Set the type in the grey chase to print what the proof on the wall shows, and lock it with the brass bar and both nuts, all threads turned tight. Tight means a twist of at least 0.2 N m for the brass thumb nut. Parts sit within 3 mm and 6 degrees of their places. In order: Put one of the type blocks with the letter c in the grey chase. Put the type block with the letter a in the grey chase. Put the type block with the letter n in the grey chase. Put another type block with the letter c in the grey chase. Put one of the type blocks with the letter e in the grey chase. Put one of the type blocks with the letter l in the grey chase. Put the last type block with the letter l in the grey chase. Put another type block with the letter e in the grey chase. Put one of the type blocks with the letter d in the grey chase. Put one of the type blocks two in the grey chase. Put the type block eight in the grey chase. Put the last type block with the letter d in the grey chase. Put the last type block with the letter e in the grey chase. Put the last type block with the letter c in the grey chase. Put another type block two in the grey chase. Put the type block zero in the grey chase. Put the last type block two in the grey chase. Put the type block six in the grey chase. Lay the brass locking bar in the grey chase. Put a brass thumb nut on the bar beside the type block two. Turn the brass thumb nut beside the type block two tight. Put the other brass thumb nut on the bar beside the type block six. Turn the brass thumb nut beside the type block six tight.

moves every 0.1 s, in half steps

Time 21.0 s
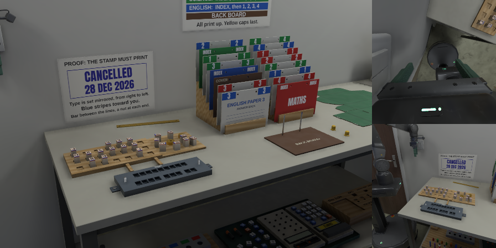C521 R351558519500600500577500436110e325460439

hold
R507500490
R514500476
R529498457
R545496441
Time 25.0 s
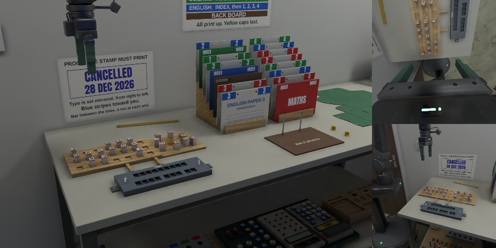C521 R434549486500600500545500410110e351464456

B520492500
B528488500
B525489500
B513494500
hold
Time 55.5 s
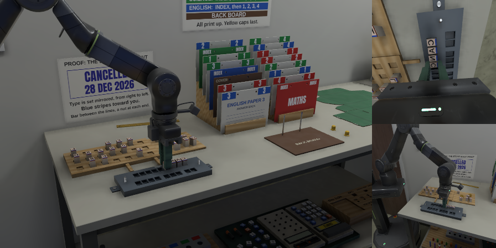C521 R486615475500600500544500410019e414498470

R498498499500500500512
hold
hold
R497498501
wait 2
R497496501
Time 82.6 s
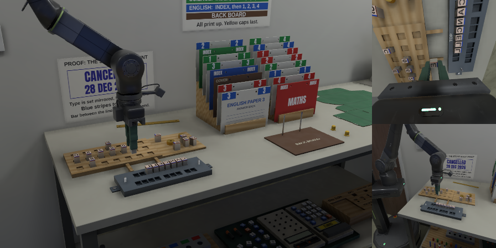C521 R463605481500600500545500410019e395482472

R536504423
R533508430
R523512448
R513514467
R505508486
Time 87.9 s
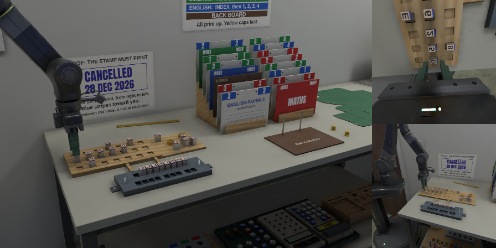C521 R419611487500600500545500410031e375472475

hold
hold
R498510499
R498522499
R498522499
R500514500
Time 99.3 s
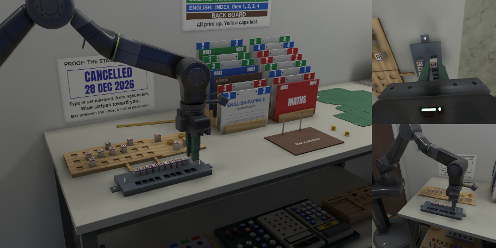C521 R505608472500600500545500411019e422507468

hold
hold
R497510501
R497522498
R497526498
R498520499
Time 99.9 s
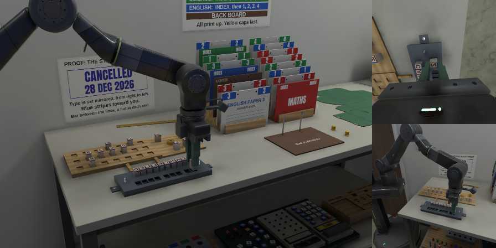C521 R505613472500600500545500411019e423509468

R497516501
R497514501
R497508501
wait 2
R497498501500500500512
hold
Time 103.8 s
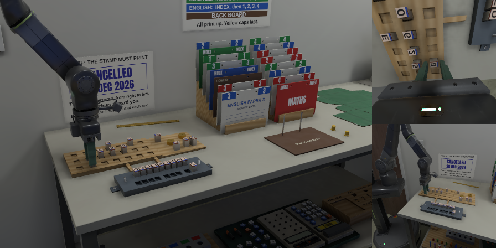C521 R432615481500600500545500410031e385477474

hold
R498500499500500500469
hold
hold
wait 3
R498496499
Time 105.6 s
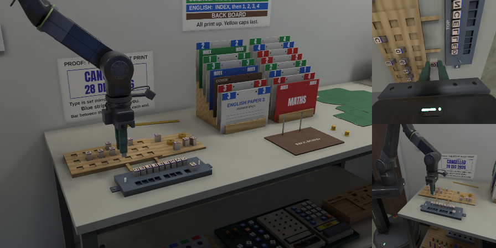C521 R458605477499600500545500411019e394480469

R605500482
R605500482
R605498482
R603498483
R592502486
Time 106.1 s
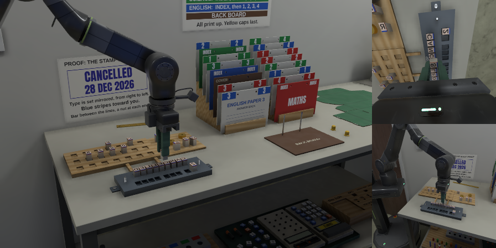C521 R487605472499600500545500411019e411494468

R577508487
R553512490
R532514495
R514508497
hold
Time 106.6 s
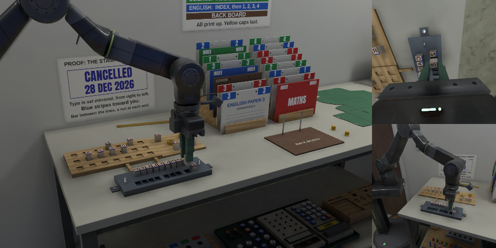C521 R501608470500600500545500411019e420504467

hold
hold
hold
R497512501
R496524499
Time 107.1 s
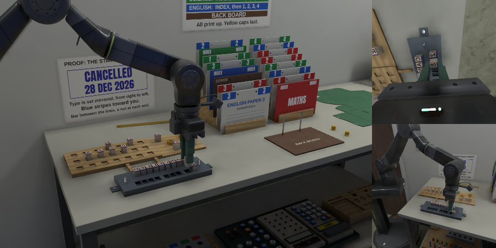C521 R501609470500600500545500411019e420504467

R496526499
R497520501
R497516501
R497514501
hold
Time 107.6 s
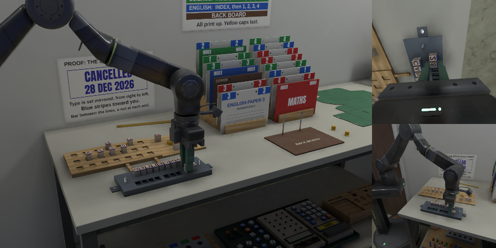C521 R501615470500600500545500411019e422507468

R497502498
hold
hold
R497498501500500500512
hold
hold
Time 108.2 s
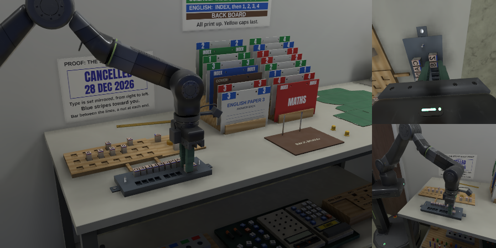C521 R501615470500600500545500411030e422507467

hold
R497496501
R497482501
R498466503500504500500
R501460520500524500500
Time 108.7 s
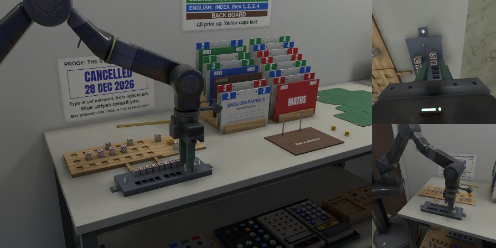C521 R501612471500600500544500410031e421506467

R503466538500548500500
R504478547500568500500
R503490548500580500500
R503496548498586499500
R503498548498586499500
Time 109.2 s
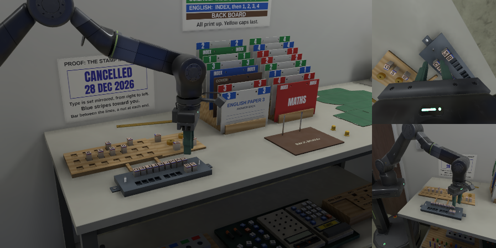C521 R502607484500600499475499403031e420507473

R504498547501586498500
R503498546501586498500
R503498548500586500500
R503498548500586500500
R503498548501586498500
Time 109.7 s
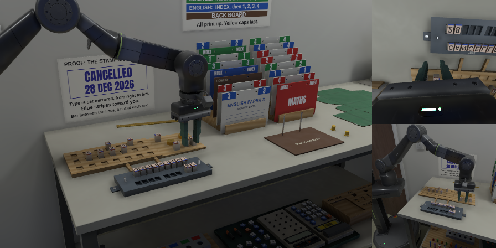C521 R504607497500600500413500451031e421511480

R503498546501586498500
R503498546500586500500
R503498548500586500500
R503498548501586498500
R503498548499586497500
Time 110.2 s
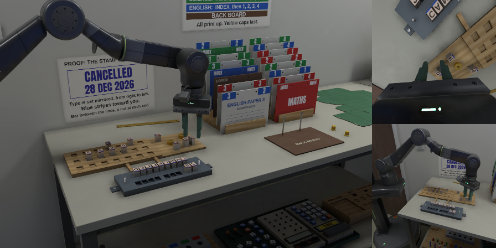C521 R505607510500600500404500528031e421516486

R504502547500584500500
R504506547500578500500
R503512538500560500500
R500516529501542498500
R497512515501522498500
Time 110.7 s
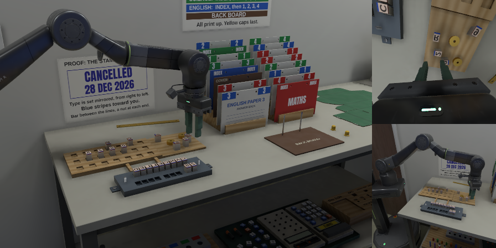C521 R507611520500600500434500575031e422523492

hold
hold
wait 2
R488494514
R479492527500498500500
R475494529
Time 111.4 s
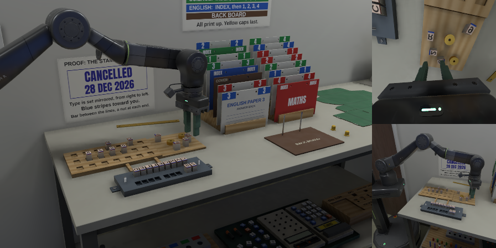C521 R505610523500600500434500575031e421522494

R480502523
R487504513
hold
hold
hold
hold
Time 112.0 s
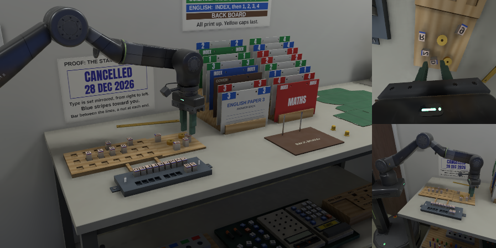C521 R502611526500600500434500575031e419522496

hold
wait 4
R499508502
R499520502
R497522501500502500500
R497512501500502500469
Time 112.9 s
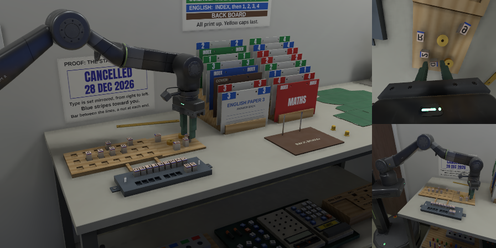C521 R502615526500600500434500575031e420524496

R498504499
hold
hold
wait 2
R497494501
R497482501
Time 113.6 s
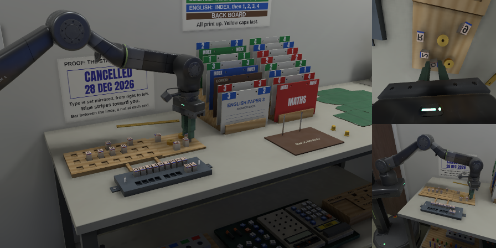C521 R502615526500600500434500575019e421524496

R496466499
R496456492
R496456485500496500500
R494466467500476500500
R491478453500452500500
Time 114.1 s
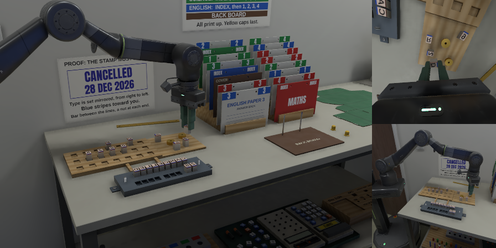C521 R502606522500600500429500570019e419518493

R490490444500432500500
R490496444500420500500
R490498444500414500500
R490498444500414500500
R491496446500414500500
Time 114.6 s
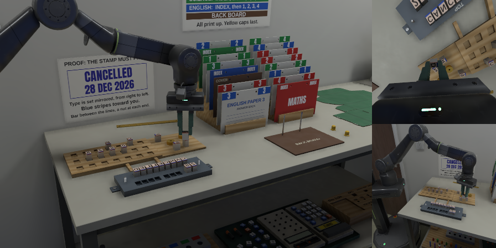C521 R500605506500600500400500498019e417510485

R491498446500414500500
R490498444500414500500
R490498444500414500500
R490496444498414499500
R490496444498414499500
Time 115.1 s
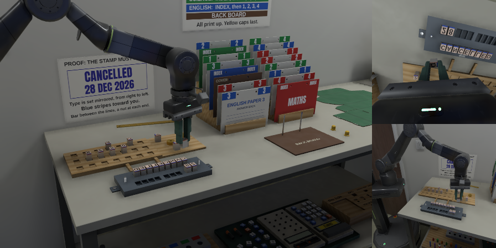C521 R498605493500600500426500432019e416504478

R490498444499414502500
R491498446499414502500
R491498446500414500500
R490500444500414500500
R490502444500416500500
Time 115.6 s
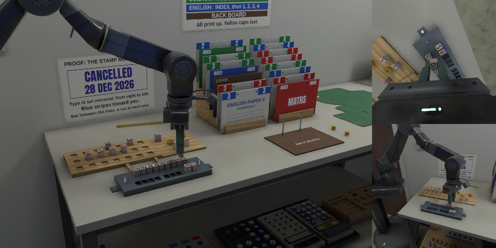C521 R496605476500600500505500400019e416500470

R490506447500422500500
R493512457500440500500
R494516469500458500500
R494510484500478500500
hold
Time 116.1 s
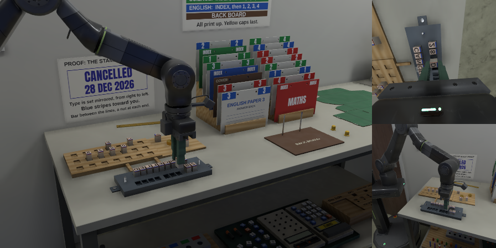C521 R495608467500600500545500411019e417500465

hold
hold
hold
R498510499
R498522499
R498526499
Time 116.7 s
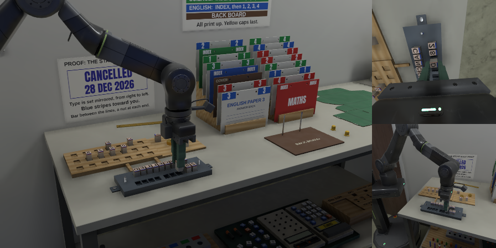C521 R495611467500600500545500411019e418501466

R498520499
R497518501
R496514499
R497514501
hold
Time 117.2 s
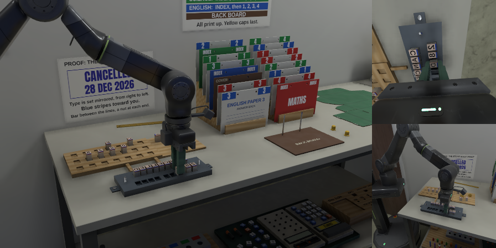C521 R495615467500600500545500410019e419503466

hold
R497498501500500500512
hold
hold
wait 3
R498494499
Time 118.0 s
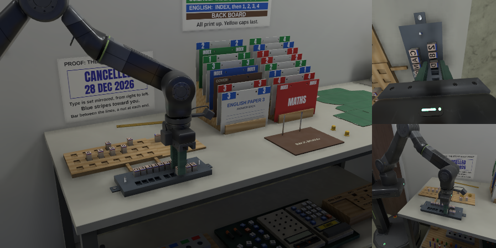C521 R495615467500600500545500411031e419503466

R498480499
R493466503
R472462520
R447468539
R429478551
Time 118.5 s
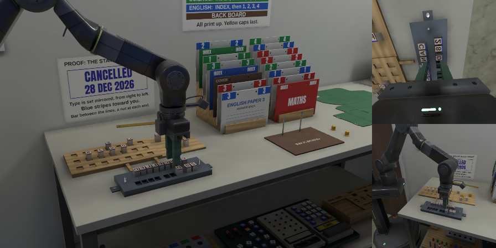C521 R490609471500600500545500411031e414497467

R424490555
R423496556
R423498556
R420498557
R422498558500500500500
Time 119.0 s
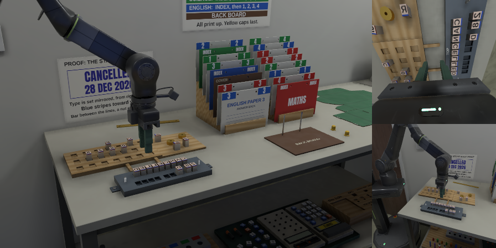C521 R469607486500600500545500410031e401487474

R423498556
R423498556
R423498556
R424500555
R426504551
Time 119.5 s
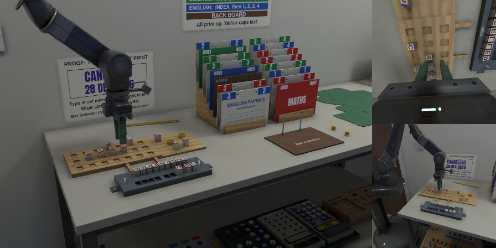C521 R449608502500600500544500410031e389481481

R435506545
R453512533
R471516521
R486512510
hold
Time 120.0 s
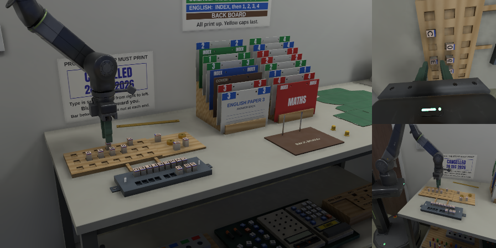C521 R438611510500600500545500410031e384481486

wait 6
R498500499
hold
hold
hold
R497510498
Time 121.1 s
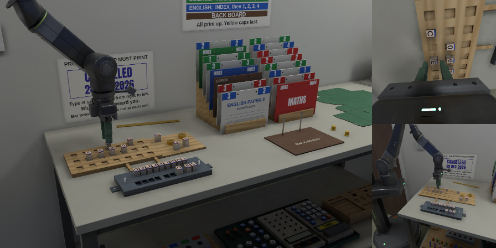C521 R438611510500600500545500410031e384481486

R497520498
R498520499
R498514499
hold
R498502499
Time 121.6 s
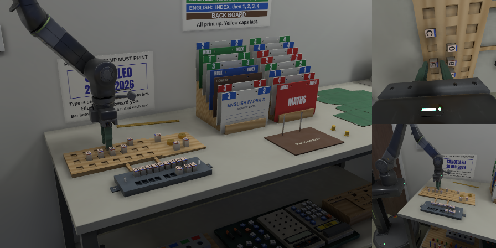C521 R438615510500600500545500410031e386483488

R500500500501500498469
hold
R498498499
hold
hold
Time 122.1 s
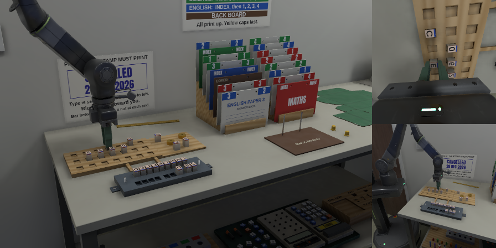C521 R438615510500600500545500410019e386483488

hold
R498496499
R498482499
R498466499
R503456495
R512456486
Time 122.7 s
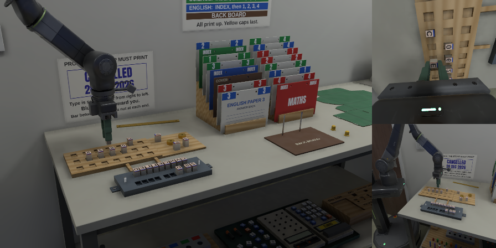C521 R439608509500600500545500410019e384480485

R533468469
R554480452
R572492438
R579496430
R582498430498500499500
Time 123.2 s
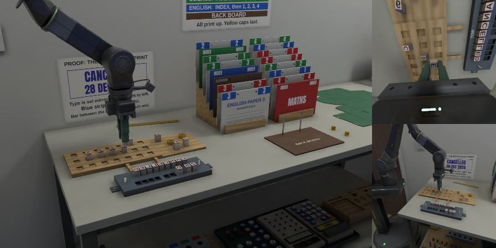C521 R456605494500600500545500410019e390481478

R579498430
R579498430
R579498430
R579498430
R578498432
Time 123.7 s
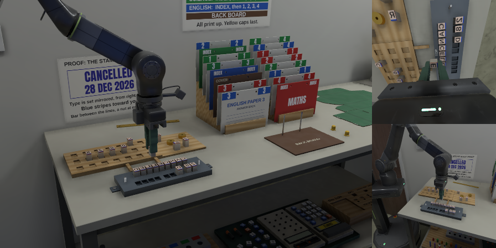C521 R478605476500600500545500411019e404488470

R571504439
R559508449
R540512462
R524514475
R510508490
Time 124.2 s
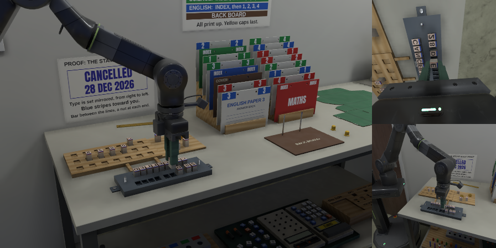C521 R491608465500600500545500411019e414496464

hold
hold
hold
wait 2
R498512499
R498524499
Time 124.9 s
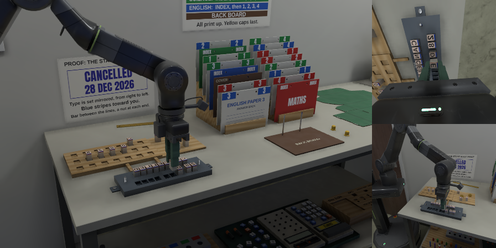C521 R491610465500600500545500411019e415497464

R497526501
R497520501
R497518501
R498516499
R498510499
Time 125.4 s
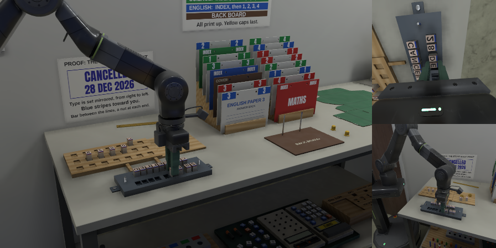C521 R491615465500600500545500411019e417500465

hold
hold
R498498499500500500512
hold
hold
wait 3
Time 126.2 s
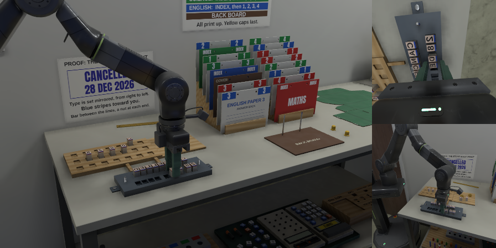C521 R491616465500600500545500411031e417500465

R497488501
R497472501
R487462515
R467462541
R452472564
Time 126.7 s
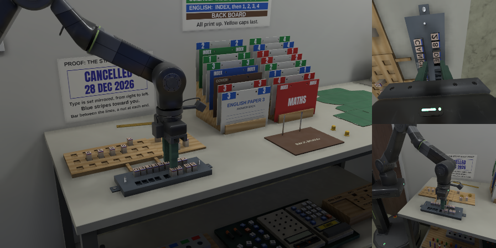C521 R489609469500600500545500411031e413496466

R443484577
R441494583
R441498583
R439500582
R439498582
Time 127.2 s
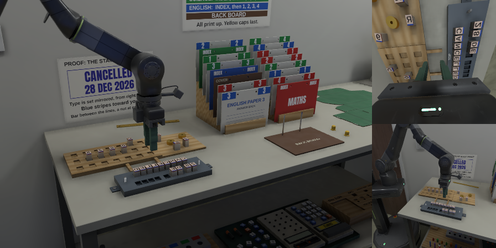C521 R473607491500600500545499411031e403490477

R438498584
R440498585
R443500580
R447504570
R458510554
